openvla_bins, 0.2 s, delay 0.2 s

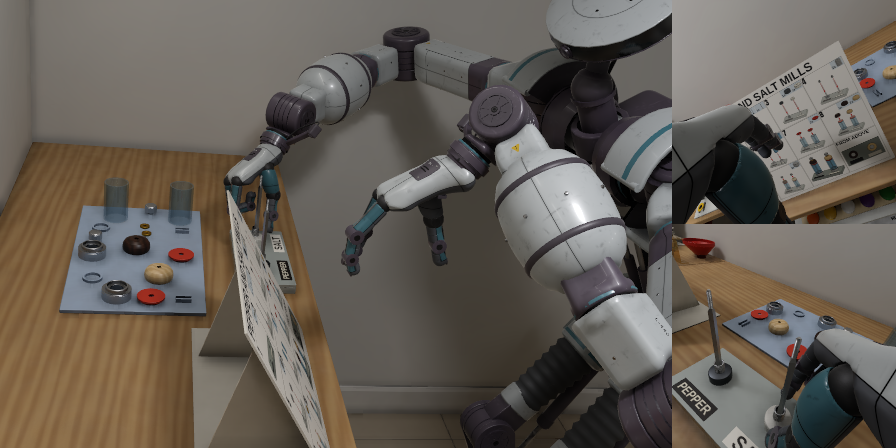R -168 3 1747, 7 99 11, -86 11 -51, 24, tips 22 27 154, 23 88 155, 9 55 86. L 89 49 1262, -13 90 42, 94 -2 33, 119, tips 22 14 152, 30 -130 154, 6 -130 154. Base. Camera 809, 13 -90 -42

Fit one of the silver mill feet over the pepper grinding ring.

128 128 128 128 128 128 88 128 128 128 128 129 128 128 128 128 128 128 128 128 128 128 255 128 128 128 128 128 128 128 128 128 128 128 128
